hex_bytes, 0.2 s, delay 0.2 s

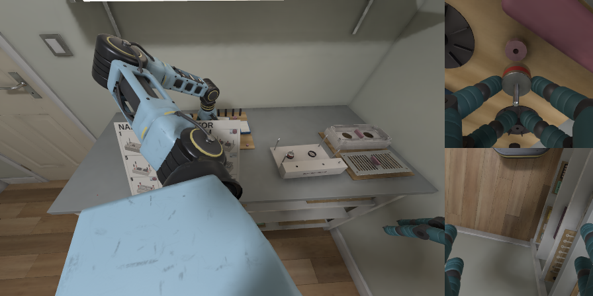R 349 303 8, 0 100 0, -30 0 95, 112, tips 19 -66 131, 19 66 131, -19 66 131, -19 -66 131. L -82 503 587, -12 98 17, -81 0 -58, 23, tips 19 17 131, 19 -22 131, -19 -9 129, -19 9 129. Base. Head 72 49. Camera 578, 0 75 66, 100 0 0

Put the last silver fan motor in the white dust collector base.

8107F97FA7FB7F98000008008008008008008008008008008008008008018077F8800800800EE28008008008008008008008008008008008008328227D9800800
